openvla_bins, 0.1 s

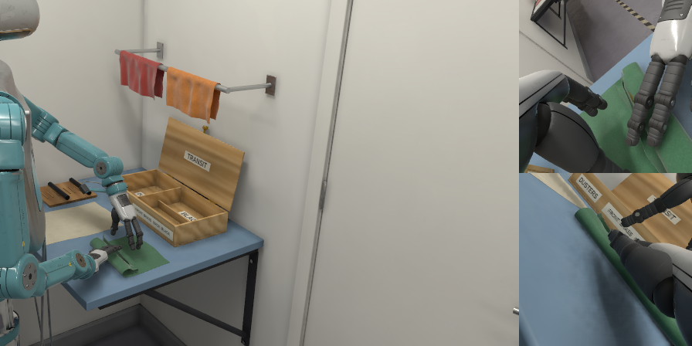R -463 307 1615, 3 73 69, 28 -67 69, 30, tips 56 104 74, 27 144 97, 4 154 102. L -411 199 1673, -9 93 36, -73 -31 61, 96, tips 15 10 124, 21 -102 126, 4 -104 125. Base. Camera 1675, 9 -93 -36

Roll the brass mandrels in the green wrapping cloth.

127 130 128 128 128 128 80 128 128 128 128 128 128 128 128 128 129 126 128 128 128 128 255 128 128 128 128 128 128 128 128 128 128 128 128
